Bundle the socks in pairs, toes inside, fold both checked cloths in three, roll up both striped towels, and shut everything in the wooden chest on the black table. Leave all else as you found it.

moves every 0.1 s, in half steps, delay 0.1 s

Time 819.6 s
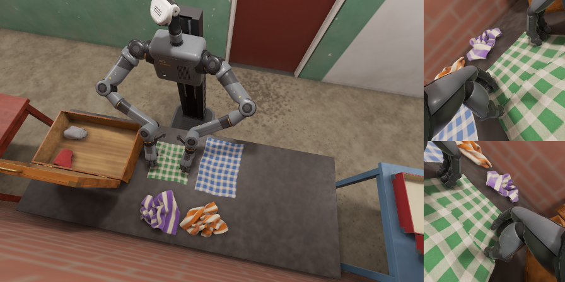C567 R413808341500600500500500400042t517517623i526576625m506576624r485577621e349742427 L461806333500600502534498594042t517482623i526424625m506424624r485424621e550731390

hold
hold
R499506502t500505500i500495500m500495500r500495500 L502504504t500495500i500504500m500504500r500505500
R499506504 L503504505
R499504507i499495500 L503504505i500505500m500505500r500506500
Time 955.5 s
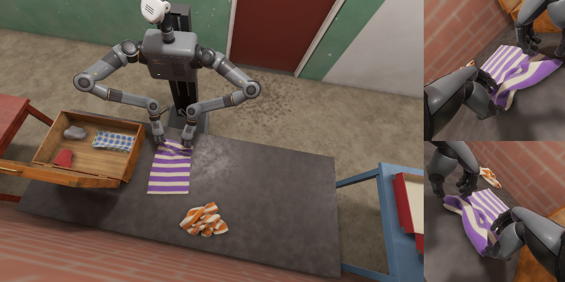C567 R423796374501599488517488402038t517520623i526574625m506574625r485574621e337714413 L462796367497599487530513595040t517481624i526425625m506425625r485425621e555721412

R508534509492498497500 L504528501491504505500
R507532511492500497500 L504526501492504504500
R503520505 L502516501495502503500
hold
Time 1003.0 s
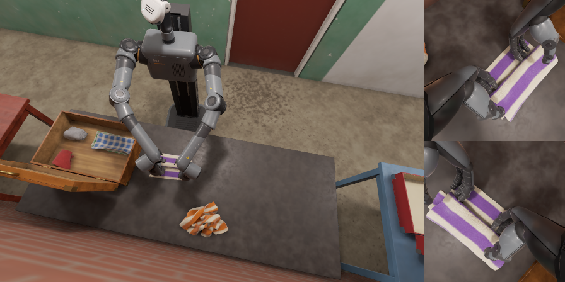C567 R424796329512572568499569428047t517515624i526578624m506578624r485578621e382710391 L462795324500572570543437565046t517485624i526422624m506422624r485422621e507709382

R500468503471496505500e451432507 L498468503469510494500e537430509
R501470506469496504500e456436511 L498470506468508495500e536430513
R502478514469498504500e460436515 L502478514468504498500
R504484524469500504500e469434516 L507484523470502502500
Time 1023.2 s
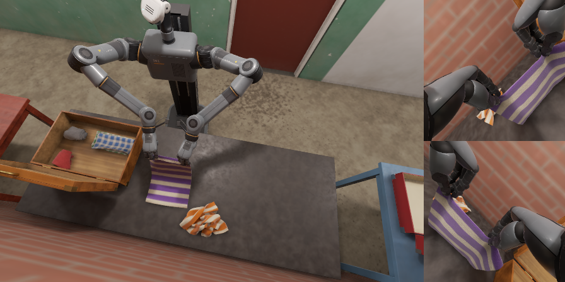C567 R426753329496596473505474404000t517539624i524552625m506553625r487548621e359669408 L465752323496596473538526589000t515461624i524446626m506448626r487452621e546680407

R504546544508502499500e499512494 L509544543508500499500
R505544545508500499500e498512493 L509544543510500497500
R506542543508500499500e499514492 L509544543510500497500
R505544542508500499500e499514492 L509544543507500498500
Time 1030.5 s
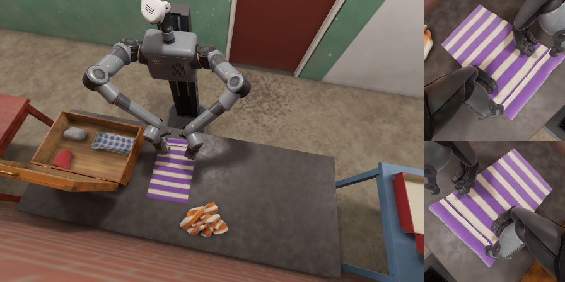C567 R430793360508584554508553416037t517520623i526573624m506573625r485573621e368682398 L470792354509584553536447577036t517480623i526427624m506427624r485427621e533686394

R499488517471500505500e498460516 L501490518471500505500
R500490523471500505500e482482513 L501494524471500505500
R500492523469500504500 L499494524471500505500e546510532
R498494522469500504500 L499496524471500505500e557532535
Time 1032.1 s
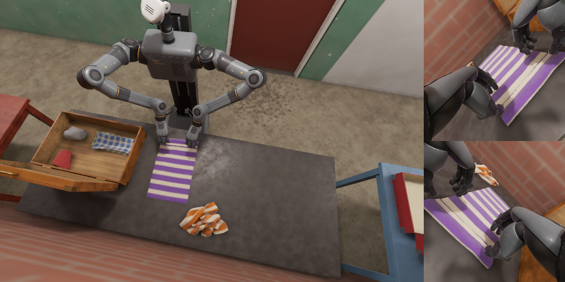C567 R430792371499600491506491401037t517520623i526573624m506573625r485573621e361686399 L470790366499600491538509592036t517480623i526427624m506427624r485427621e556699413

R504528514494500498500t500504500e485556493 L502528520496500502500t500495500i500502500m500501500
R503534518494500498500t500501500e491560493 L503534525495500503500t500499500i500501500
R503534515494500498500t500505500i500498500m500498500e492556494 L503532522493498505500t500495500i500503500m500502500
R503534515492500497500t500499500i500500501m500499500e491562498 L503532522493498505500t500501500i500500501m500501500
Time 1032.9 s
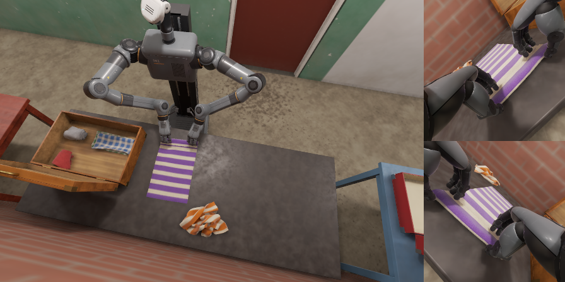C567 R431803376501599484506484401034t517522623i526572625m506572625r485572621e358705397 L471801373494599485537516592033t517478623i526428625m506428624r485428621e558709413

R500500500
R500500500 L500502500
R500506500 L500508500
R500514500 L500512500
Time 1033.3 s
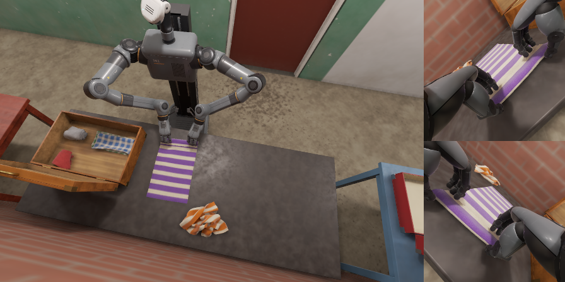C567 R431803376501599484506484401035t517522623i526572625m506572625r485572621e359705397 L471802373494599485537516592033t517478623i526428625m506428624r485428621e557709413

R500518500 L500516500
R500516500 L500518500
R500516500e491528505 L500518500
R500514500e485534509 L500514500
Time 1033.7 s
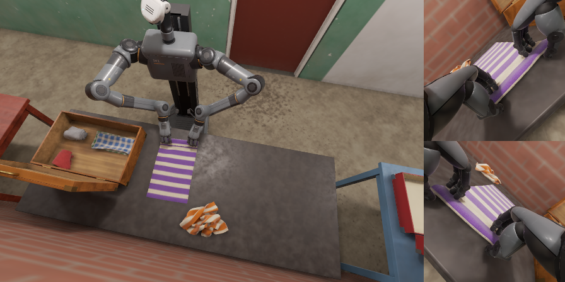C567 R431807376501599484506484401035t517522623i526572625m506572625r485572621e358709397 L471805373494599485537516592033t517478623i526428625m506428624r485428621e557711412

R499510502e491520505 L500508500
Re499512502
Ri500499499 Le497498495
Rt500498501 Lt501501501
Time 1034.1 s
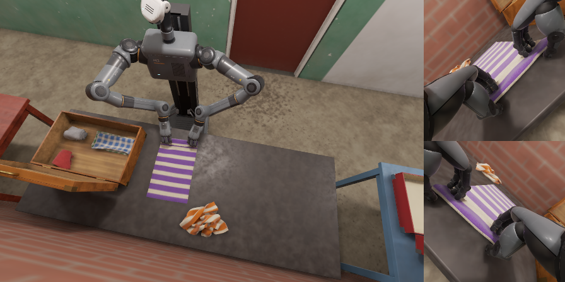C567 R431807377501599484506484401033t517523623i526572625m506572624r485572621e357711398 L471806373494599485537516592033t516477623i526428625m506428624r485428621e556711412

Rt500497501 L501506498
Rt500500501i500497500m500497500r500498500 Lt500499501i500503500m500502500r500503500
R499508494497500500500t500503500i500496500m500495500r500496500 L500508497497500500500t500496500i500505500m500505500r500505500
R499508492494500501500r500496500 L499508494496500502500t500495500r500505500
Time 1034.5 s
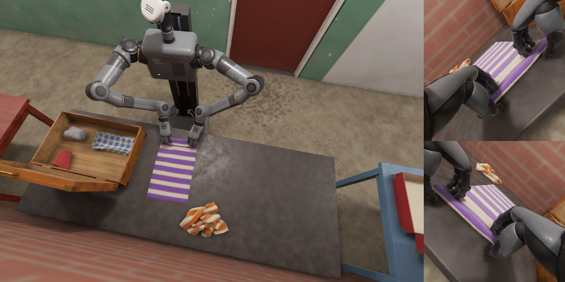C567 R431807377502599484506484402031t516523623i526570624m506570624r485571621e357711398 L470805373494599484537517591031t516477624i526430625m506430624r485430621e556711411

R497510490493502499500t500504500i500496500m500495500r500496500 L501508493496500502500t501494500i500505500m500505500r500505500
R497510490493502499500i500496500m500495500r500496500 L500508490493498502500i500505500m500505500r500505500
R497510490492500501500t500503500i500496500m500495500r500496500 L497508490490498503500t501495500i500505500m500505500r500505500
R497510490489500501500t501504500i500496500m500495500r500496500 L499508492489500504500t500495500i499505500m500505500r500505500
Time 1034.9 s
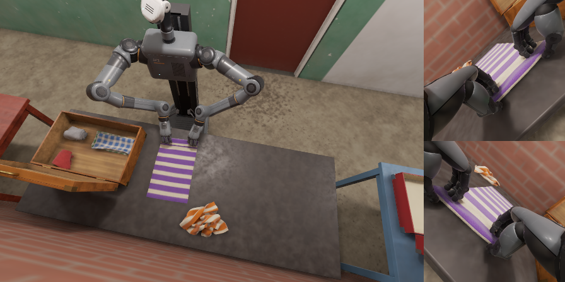C567 R431807376502598479506479402023t516525623i525565624m506564625r486566621e357713398 L470805372492598480536521591020t516473624i525436625m506436625r486437621e556713412

R497510490487502500500i500496500m500495500r500496500 L499510492489500504500t500495500i499505500m500505500r500505500
R497512490487502500500t500503500i500496500m500495500r500496500e500528503 L500510490489500504500t500495500i499505500m500505500r500505500
R497510490490500500500t500503500i500496500m500495500r500496500e497532508 L499510492491500505500t500495500i499506500m500505500r500506500
R497510490492500501500t500503501i500496500m500495500r500496500e491528508 L501508493493500502500t500496500i499506500m500505500r501506500
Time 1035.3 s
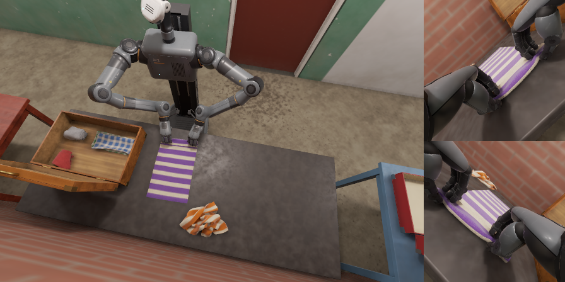C567 R432807374502596471506471404014t517530623i525560624m506559625r486561621e357717399 L470806371489596473536529589008t517466624i525442625m506442625r487443621e556715412

Ri500496500m500495500r500496500 Lt500496500i499506500m500505500r501506500
Rt500502501i500496500m500494500r500496500 Lt500495500i499507499m500506499r501506500
R497510495t500504500i500495500m500494499r500496500 L501508496t500496500i499508499m500507499r501506500
Rt500505500i500495500m500494499r500495500 Lt500499499i499508498m500507499
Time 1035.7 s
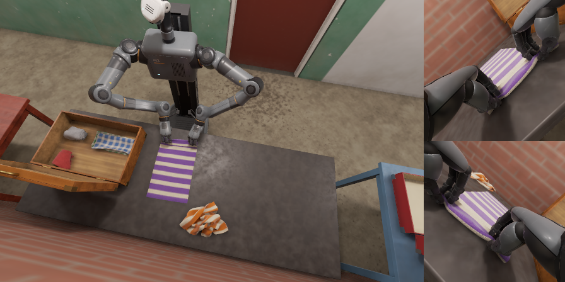C567 R432807374502595469506469405006t517533624i524556625m506554625r487556621e356719399 L469805371489595471536531588003t517465625i524446626m506445626r487450622e556715412

Rt500505500i499495500m500493499r500495500 Lt500496499i500504499m500503499
Ri499494499r500495500 Lt502480493i499512495m500507496
Rt500501500i499493499m500498499r500495500 Lt504464485i498520491m500511494
Rt500511497i499492497m500495497r500496500 Lt507455475i498526486m500515491
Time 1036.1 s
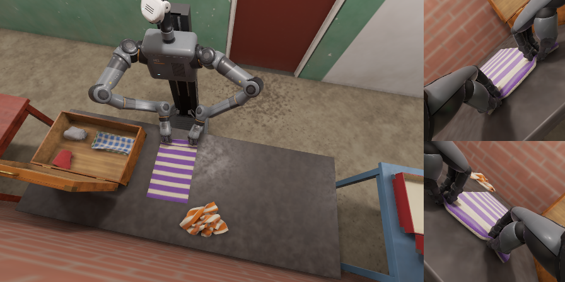C567 R432807374502595469506469405003t517534624i524554626m506551626r487550621e356719399 L469805371489595471536531588001t517465624i524448625m506446626r487452622e556716412

Rt502527489i499484493m500490494 Lt507456476
Rt505541479i498477488m500485492
Rt506543476i498474486m500485491 Lm500515492
Li498527486
R497508495503500500500 L502506494
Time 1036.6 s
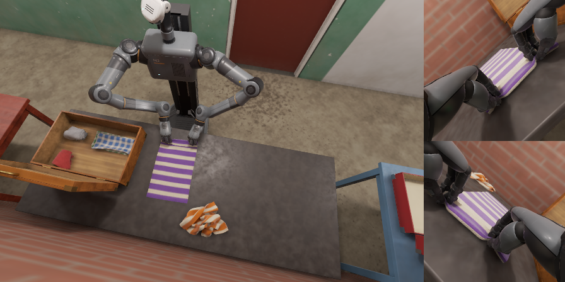C567 R432807374502595469506469405000t517536624i524553625m506551625r487548621e356719399 L469806371489595471536531588000t517463624i524447626m506446626r487452621e556716412

R495496493514500498500m500485492 L502496491514498498500
R493484489528500497500 L503486487527498496500
R494480485534500496500t506542477 L501482483532500495500
R495482483534500496500e482446506 L498480483535500495500
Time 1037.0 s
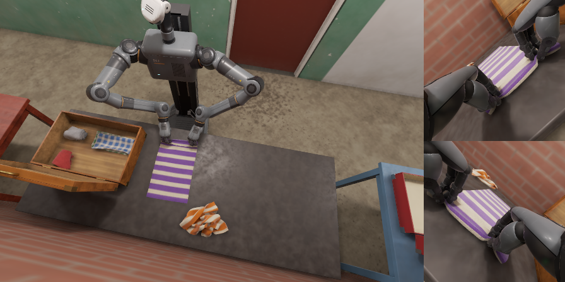C567 R431805372504598482505482402000t517536624i524553625m506550625r487548621e352712401 L470804369491598484536519592000t517463624i524447626m506446626r487452621e556710412

R494482482534500496500i498474487 L498482480535500495500i498528486
R493482477535500495500 L499482476533500493500
R493486474535500495500 L498486473533500493500e466446468
R491488473534498496500m500485492 L498488470533500493500t507457476m500515492e459442465
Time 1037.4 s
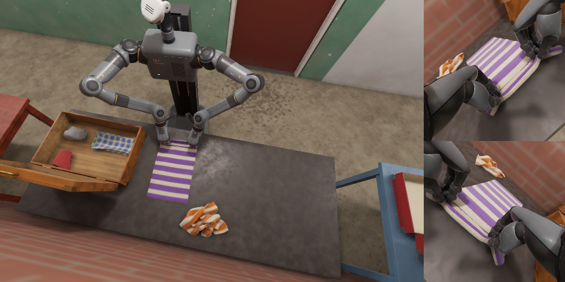C567 R430802369508599507504507400000t517536624i524553625m506550625r487548621e350702402 L469800366494599509536494593000t517463624i524447626m506446626r487452621e551699406

R493492474534498496500 L498490470532498495500e458450466
R492494471537500496500t506543477i498474487 L499492469533498493500e453460465
R494496472537500496500t506543476 L499498469533500493500e447468463
R494500472534500496500i498473486 L499502469533500493500e449482465
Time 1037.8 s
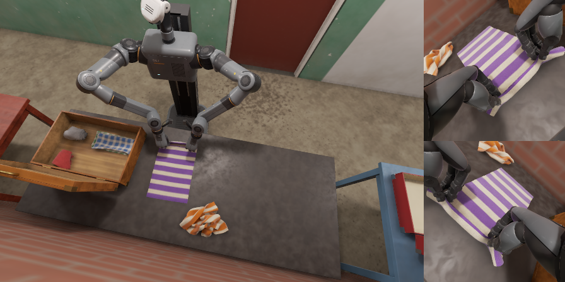C567 R429800364511594532506532405000t517536624i524552625m506549626r487548621e355694400 L468798360497594533535470588000t517463624i524447626m506447626r487452621e541690399

R493504474534500496500 L500504472533500493500
R494506475534500496500 L499508476533500493500
R496510479534500496500e528520484 L498512480535500492500
R495512483534498496500 L500514484535500492500
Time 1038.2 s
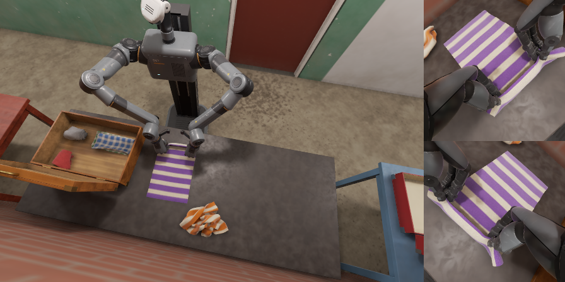C567 R429801359514583554507553416000t517536624i524552625m506549626r487548621e361695397 L468799355500583555534448578000t516463624i524447626m506447626r487452621e532692391

R497514488535498495500 L500516487533500493500
R496516492532500495500 L501518493532500495500
R497510498521500496500 L502512497521500496500
L503506500
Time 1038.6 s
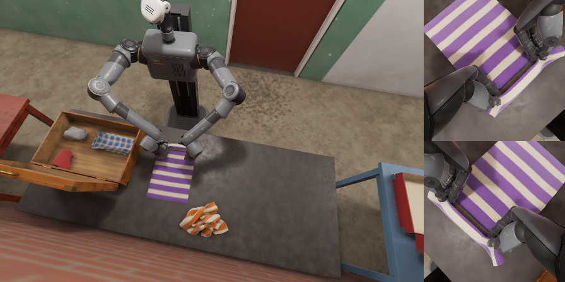C567 R428804358517568571509571430000t517536624i524552625m506549626r487548621e364705395 L467802354503568573532430564000t516463624i524447626m506447626r487452621e525700387

R499498502
hold
hold
hold
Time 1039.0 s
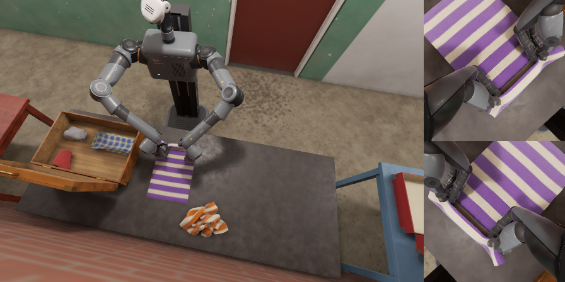C567 R429803358517567572509572431000t517536624i524552625m506549626r487548621e364705395 L467802354503567574531429563000t516463624i524447626m506447626r487452621e525700387

R498502496503500500500 L502502497503500500500
R496500492 L502502491
R496502489503500500500 L502504488504502498500
R497502488503498500500 L502504488
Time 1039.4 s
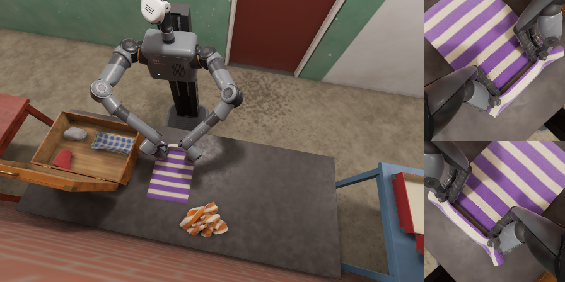C567 R428804357517566573509573432000t517536624i524552625m506549626r487548621e365707395 L467802352503566575532428562000t516463624i524447626m506447626r487452621e524702386

R497502488503498500500 L502504488504500498500
R496500489503500500500 L500504490
L501502496
R497500498
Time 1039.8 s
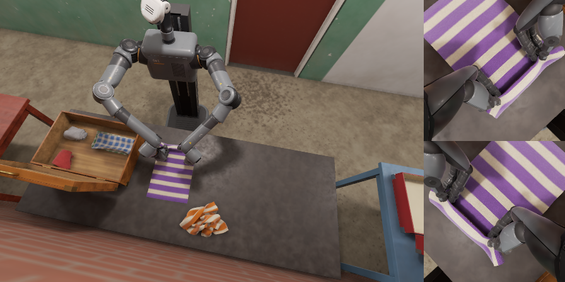C567 R428804354518564575510574434000t517536624i524552625m506549626r487548621e366708394 L467802350503564576531427560000t516463624i524447626m506447626r487452621e522704385

hold
hold
R498496499t506543477 L504498498
R498494499t504531486i499484492m500495495r499506501 L502496497t504470485i499517492m500506495r499494500
R498492499t501505497i501507500m500513500r499514501 L502494497t501496497i500497499m500491499r499487501
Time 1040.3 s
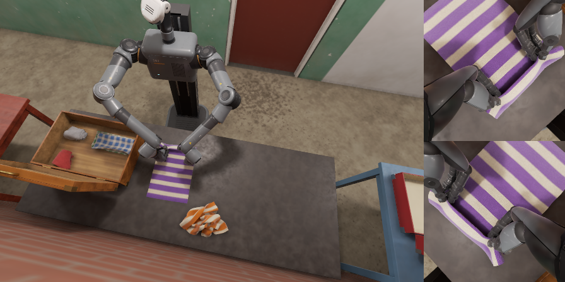C567 R428804354518564575510574434000t517536624i524552625m506549626r487548621e366708394 L467802350504564576531427560000t516463624i524447626m506447626r487452621e522703385

R498492499t500486500i502519500m500521499r498525502 L502494497t500515500i502483500m500480500r498477500
R498488496t500482500i502519500r498518500 L502490497t501519500i502480499m500482499r498483500
R498486493t500481500i502518498m500515499r499511499 L501488496t501520500i502480498m500486499r499491499
R499486492t500492500i501507499m500507500r500505498 L499488494t500509500i501492499m500496499r499494499e492492497
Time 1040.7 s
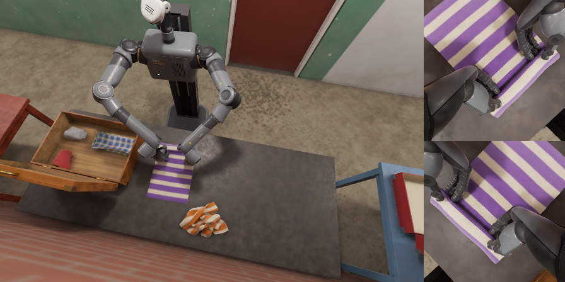C567 R428802353517564575510574434029t517524624i526570625m506568625r485570622e366707394 L467800349504565576531427560029t517476624i526431625m506428625r486431622e522703386

R501488493i500501500m500503500 L498488493t500502500
R499488494 L498488493i500502501
R498486493499500502500t500501500e504488498 L499486494498500499500t500498500
R498484496489498504500e499468502 L498484496488502498500
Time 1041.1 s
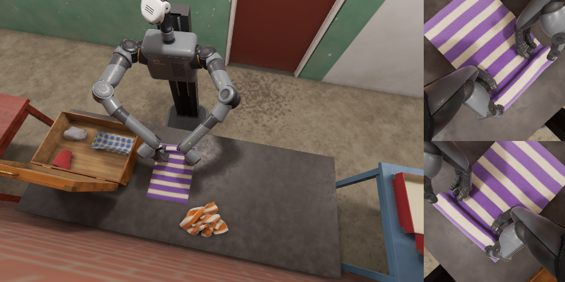C567 R427799352517564575510574434037t517520623i526573625m506573624r485574621e366706394 L467798348504564576531427560038t517481623i526426625m506426624r485427621e521701385

R500480500479496507500e492456504 L498480499477506500500
R500478503474496507500 L500478503473506502500
R502478504471496508500 L500478503473506502500
R500480503472496506500 L500480503472506500500
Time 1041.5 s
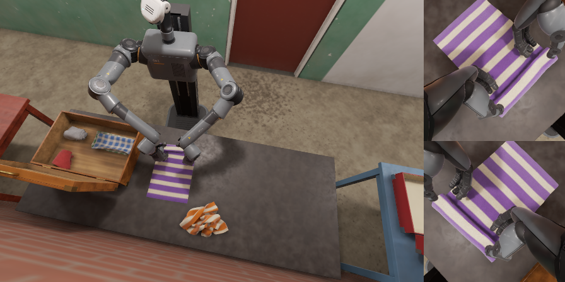C567 R427795351512576564508564423036t517520623i526573625m506573624r485574621e364696396 L467794347506576565533437570036t517479623i526427625m506426624r485427621e526693388

R502482501474496507500 L499480502470506502500
R501486511472498506500 L500486510470504502500
R501488521469500506500 L505490519469502504500
R503490528468500505500 L506490525471500505500
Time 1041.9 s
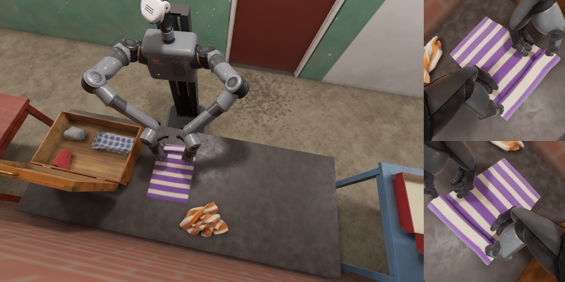C567 R427792352507588547508546412036t517520623i526573625m506573624r485574621e362686399 L467791348508588546537454581036t517479623i526427625m506427624r485427621e532685393

R504490527469500504500e492470514 L504492527472500506500
R503492525471500505500 L504494527471500505500e555516534
R503492525471500505500 L504494524469500506500
R504496527472500503500 L505498522471500505500
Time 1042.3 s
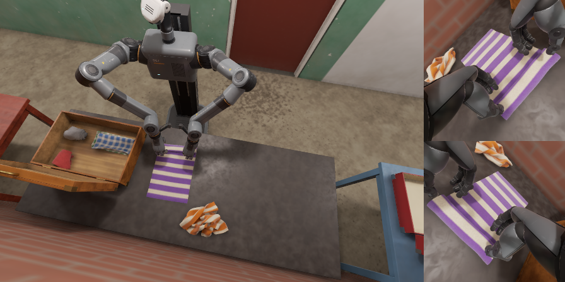C567 R428790357503597526506525404036t517520623i526573625m506573624r485574621e359683401 L468789353505597526538475589036t517479623i526427625m506427624r485427621e542687401

R503500525473502502500 L505502522473500504500
R501504524475502503500 L505504522473500504500
R503504522473500504500 L505504522473500504500
R504504524473500504500e501522493 L507506523473500504500
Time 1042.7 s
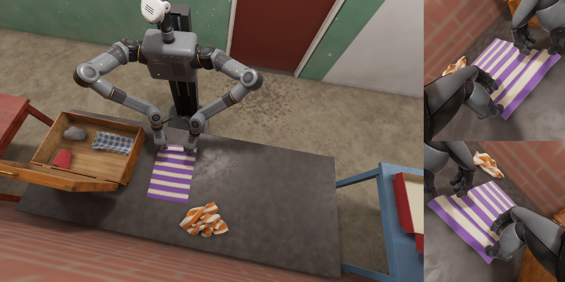C567 R428790362501600506505506400036t517520623i526573625m506573624r485574621e356688401 L468789357501600505538495592036t517479623i526427625m506427624r485427621e551694407

R503504522475500503500e503520492 L507506521476500504500
R502502514 L504502511485502503500
R501502506494500501500
L500502500498500499500
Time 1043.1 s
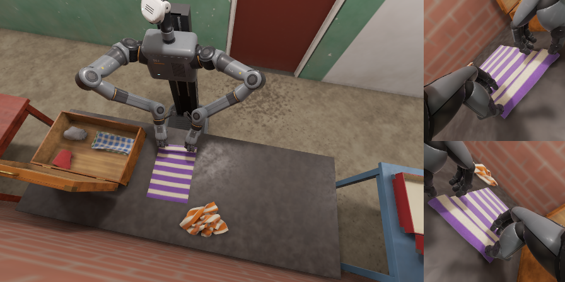C567 R429791365499600492506492401036t517520623i526573625m506573624r485574621e356690400 L469790360498600491539509592036t517479623i526427625m506427624r485427621e554698410

hold
hold
R502512504496500499500i500499499r500499500 L501512506495500503500t500499500i500501500m500501501r500501500
R502526507490500497500t500504500i500497499m500499500 L501524508491500505500t500497499i500503499m500500501
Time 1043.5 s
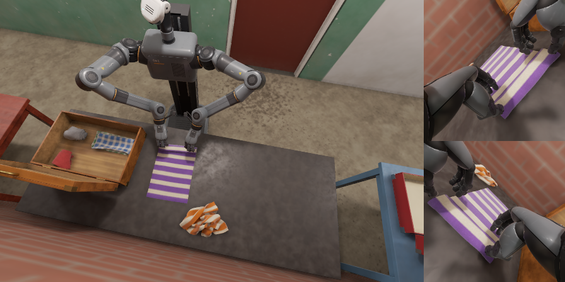C567 R429791365499600491506491401036t517520623i526573625m506573624r485574621e356692400 L469790360499600490539510592036t517479623i526427625m506427624r485427621e554700410

R502532507487500497500t500501500i500499500 L503532510489498507500t500499500i500501500m500501500
R502532507486500499500t500503500i500498500 L503530510488498508500
R502532507487500497500t500499500i500501500e499548494 L503530512488498508500
R502530507487500497500i500501500e490558500 L503528512488500506500
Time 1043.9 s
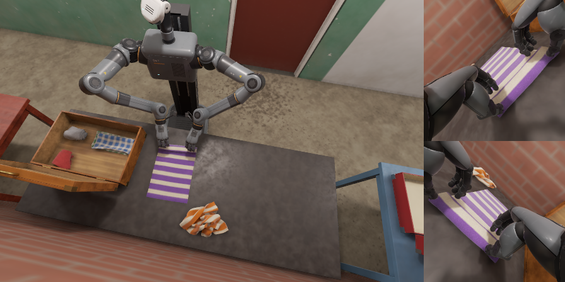C567 R429798366500598481506481402033t517523623i526571625m506572624r485573621e357701398 L469796362493598482537519591034t517478623i526428625m506427624r485428621e556707411

R499518504491500498500e488542503 L499518507492500504500
Re493516502
R500500500
hold
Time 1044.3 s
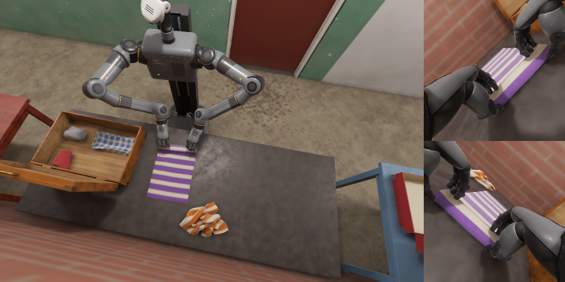C567 R429801367501597476506476403034t517522623i526572625m506572624r485573621e356707399 L469799363491597477536524590034t517478623i526428625m506428624r485428621e556709411

hold
R498506499 L501506498
R498512499 L500512500
R500516500 L500516500
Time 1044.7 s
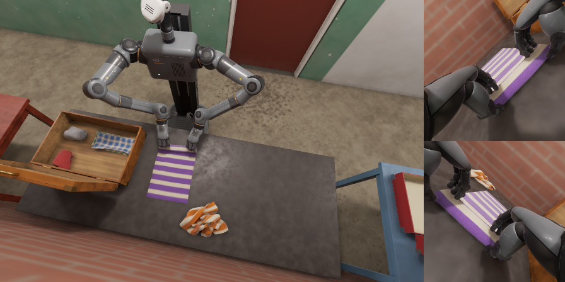C567 R429802367501597476506476403034t517522623i526572625m506572624r485573621e356708399 L469800363491597477536524590034t517478623i526428625m506428624r485428621e556710411

R500514500 L500514500
R500514500 L502514501
R499514502 L500514500
R499516502 L500516500
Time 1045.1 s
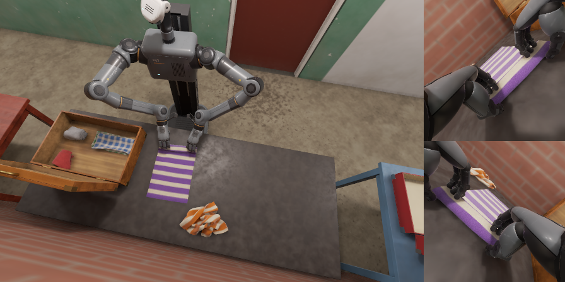C567 R429805367501597476506476403034t517522623i526572625m506572624r485573621e356710398 L470804363491597477536524590034t517478623i526428625m506428624r485428621e555713410

R500514500 L500514500e495506493
R500508500e508502496 L502508501e495498493
R500508500 L500508500e498500496
Lt500502501
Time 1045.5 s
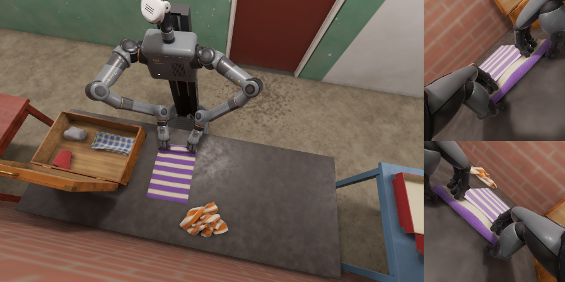C567 R429807367501597476506476403033t517523623i526572625m506572624r485573621e357711398 L469805363491597477536524590033t517477623i526428625m506427624r485428621e554713409

R500508497t501498501
Rt501497501
Rt501500501i500498500m500497500r500498500 Lt500499500i500503499m500502500r500502500
R499508494496500499500t501503501i500495500m500495500r500496500 L501508496497500500500t500496500i499506500m500505500r500504500
R499508494493500499500r500496500e493522505 L499508494493500502500r500504500
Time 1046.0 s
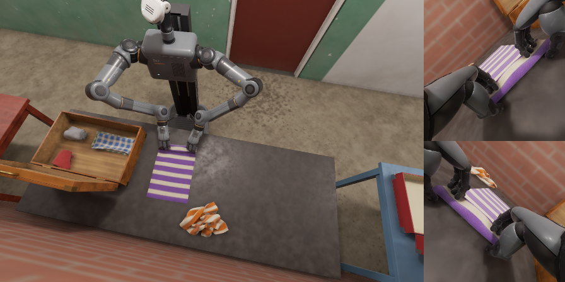C567 R430807367502597476506476403032t516523623i526571625m506571624r485572621e357711398 L469805363491597477536524590032t516477624i526429624m506428624r485429621e554713409

R499510492490502500500t501505500i500495500m500495500r500496500e492532507 L499508492492500504500t501496500m500505500r500504500
R499510489490502500500t501505500i500495500m500495500r500496500e495532506 L499508492491500505500t500496500i499506500m500505500r500504500
R499510489493502499500t500504500i500495500m500495500r500496500e496524505 L498508493i499506500m500505500r500504500
R499508489t500503500i500495500m500495500r500496500e499510502 L499508492t500497500i499506500m500505500r500504500
